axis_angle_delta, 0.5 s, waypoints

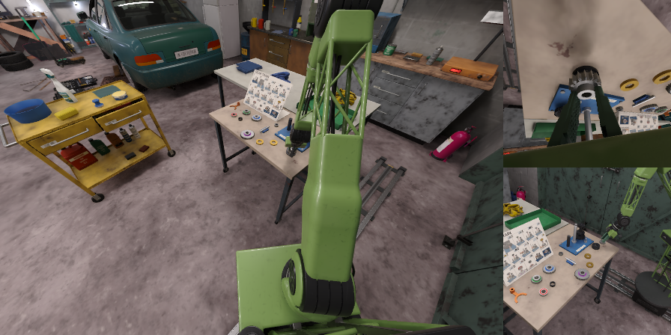R 753 -148 76, 48 -13 -87, 23 97 -2, 26. Base. Camera 17 187 793, 65 -7 -76, -11 -99 0

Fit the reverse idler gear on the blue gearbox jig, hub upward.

position: 8.7 -6.3 1.7; rotation: 0.11 -0.06 -0.99 5.9; gripper: 1.4
base: 0.0 0.0 0.0
